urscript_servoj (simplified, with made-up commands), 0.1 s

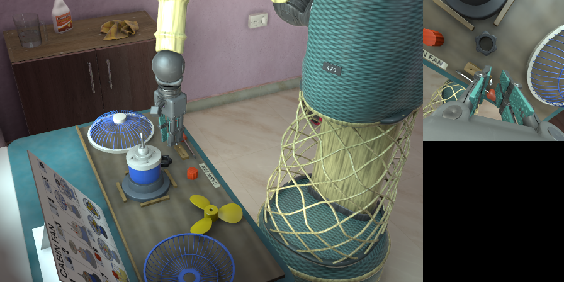R joints 143 17 6 122 -42 -27 37, 616 -265 60, -1 0 -100, -7 -100 0, 21. Torso joints 556. Camera 1384 551 864, -61 -53 -59, -66 75 2
servoj([2.4904, 0.3040, 0.1075, 2.1273, -0.7274, -0.4793, 0.6426])
rq_move(207)
set_torso([0.556])

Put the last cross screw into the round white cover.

servoj([2.4681, 0.2935, 0.1037, 2.1233, -0.7296, -0.4565, 0.6478])
